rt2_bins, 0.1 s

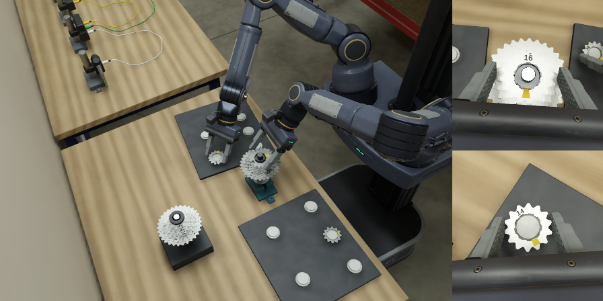R 588 -173 37, 49 30 -82, 52 -85 0, 57. L 504 -12 166, 61 0 -79, -1 -100 0, 75. Base. Camera 844 631 1123, -21 -58 -78, -90 44 -8

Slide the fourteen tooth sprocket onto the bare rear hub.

0 128 128 130 128 128 128 144 128 128 136 128 128 128 80 128 128 128
